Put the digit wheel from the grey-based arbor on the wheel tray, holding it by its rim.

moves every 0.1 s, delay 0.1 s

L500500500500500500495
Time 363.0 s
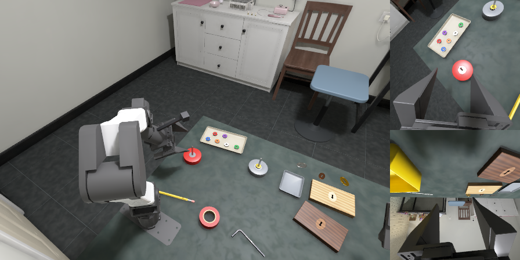C544 R627634294533572561406518530075 L494637376556574537507540409075

L503501500505504503500
L507502501513511507492
L516503501523520512500
L527503500533529517497
L535503498539535520500
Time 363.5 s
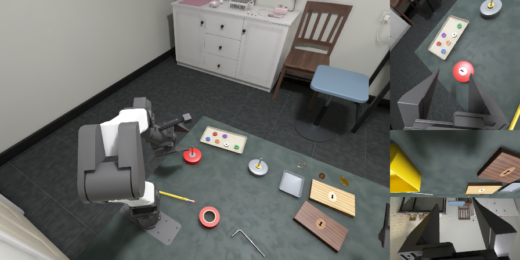C544 R627634294533572561406518530075 L498637376557573538493550414064

L541502496543538522497
L542500497544538522500
L544499497545537522497
L545495499545536522500
L547489502547535521497
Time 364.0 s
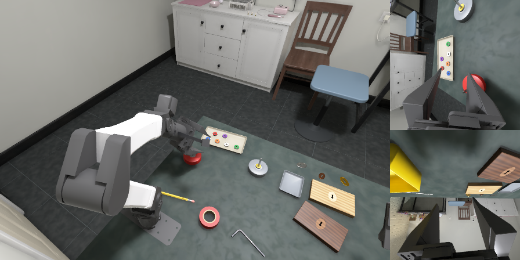C544 R627634294533572561406518530075 L516636371562567541448574457058

L548486503548534521500
L549484505549534520497
L550483506550533520500
L549487504550533520500
L547491501549532520500
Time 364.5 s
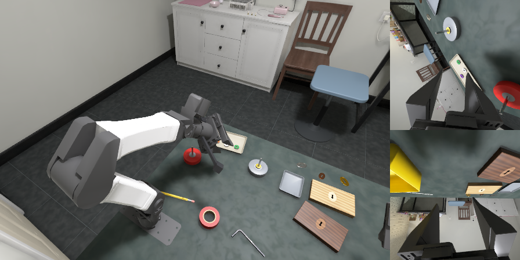C544 R627634294533572561406518530075 L534634366567561542428566520052

L546493500549532521500
L544493500548531520500
L543492500547531518497
L539493500543528516497
L535495500538524513500
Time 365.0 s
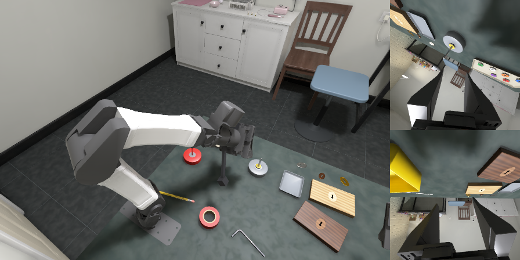C544 R627634294533572561406518530075 L549636360571557542435529571049

L529496500531519510500
L524496501524515508500
L519494502518511505500
L517493503514507503500
L514492503510505501500
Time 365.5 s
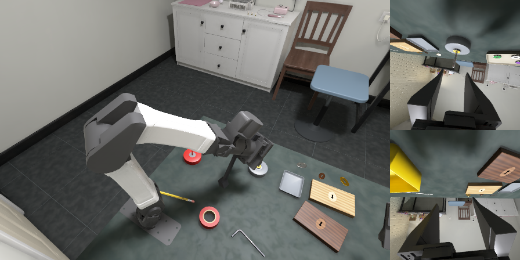C544 R627634294533572561406518530075 L556638358573555541449503586049

L512493503
L510493503
hold
hold
L509493503503500498492
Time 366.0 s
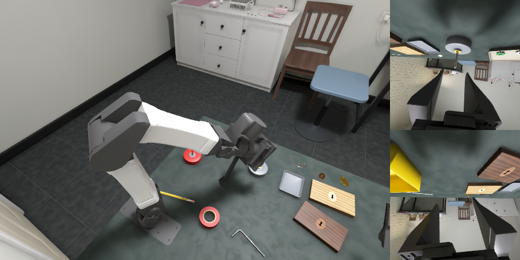C544 R627634294533572561406518530075 L557638357573555541451499587049

L509500507503500497500
L510509511502500496500
L513519514
L515528515
L512536513
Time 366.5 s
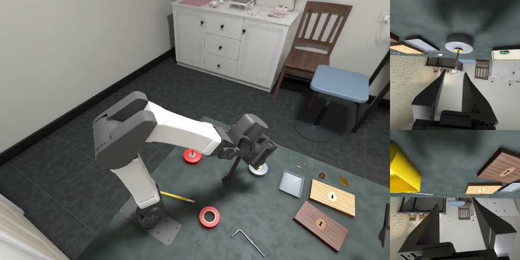C544 R627634294533572561406518530075 L560641360574552542451499587041

L509539510500501501500
L506535506500501501500
L504528504500501501500
L502521503500501500500
L500517501500501501500
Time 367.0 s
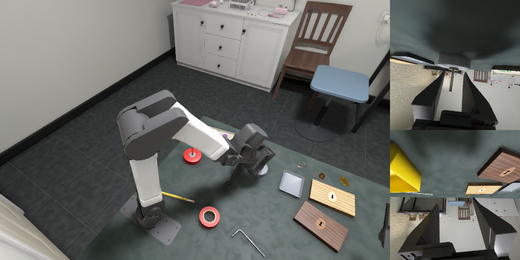C544 R627634294533572561406518530075 L562652362572555542450499587041

hold
L496514499
hold
hold
L493514498499501504478
hold
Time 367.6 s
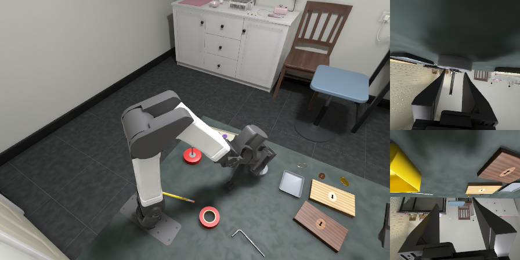C544 R627634294533572561406518530075 L563652363573553543450499587041

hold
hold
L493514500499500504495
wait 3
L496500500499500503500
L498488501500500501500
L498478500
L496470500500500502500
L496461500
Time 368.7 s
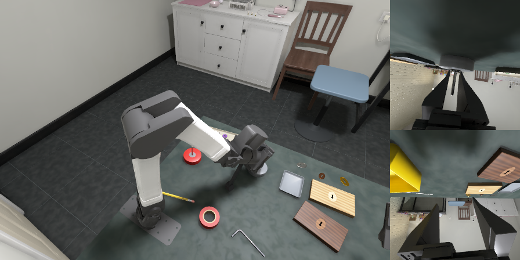C544 R627634294533572561406518530075 L563651362573554542451499587021

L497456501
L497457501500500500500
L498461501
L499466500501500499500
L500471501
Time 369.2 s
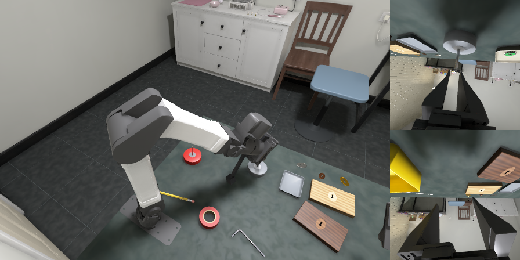C544 R627634294533572561406518530075 L563639363574553542451499587021

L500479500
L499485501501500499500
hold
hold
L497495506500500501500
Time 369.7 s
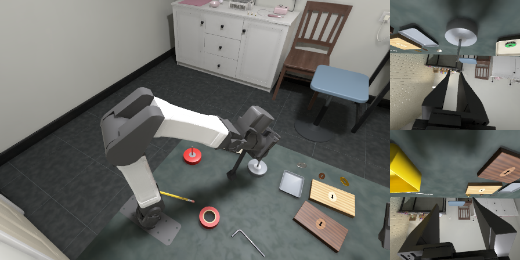C544 R627634294533572561406518530075 L563635363573553542451499587021

L494501513499500503500
L488504527498498504500
L484505543498496504500
L484506556499494502500
L484509563500493500500
